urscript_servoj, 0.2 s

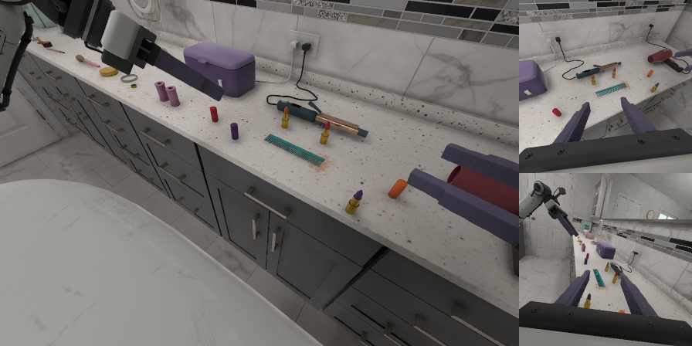R joints 23 19 -4 126 -102 73 -30, 456 -35 177, 38 91 -17, 93 -37 9, 72. L joints -19 71 61 128 -79 86 13, 398 361 206, 65 -36 -67, -34 -93 16, 72. Torso joints 288. Camera 134 47 395, 55 40 -74, 59 -81 0
servoj([0.3998, 0.3341, -0.0769, 2.2047, -1.7853, 1.2772, -0.5175]) # right
rq_move(111) # right
servoj([-0.3267, 1.2400, 1.0724, 2.2289, -1.3781, 1.4929, 0.2184]) # left
rq_move(111) # left
set_torso([0.288])

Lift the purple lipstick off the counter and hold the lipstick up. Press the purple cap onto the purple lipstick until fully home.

servoj([0.3124, 0.3057, -0.1304, 2.2890, -1.9681, 1.2593, -0.4240]) # right
rq_move(123) # right
servoj([-0.3784, 1.3493, 1.0063, 2.2244, -1.4925, 1.4672, 0.3626]) # left
rq_move(123) # left
set_torso([0.289])
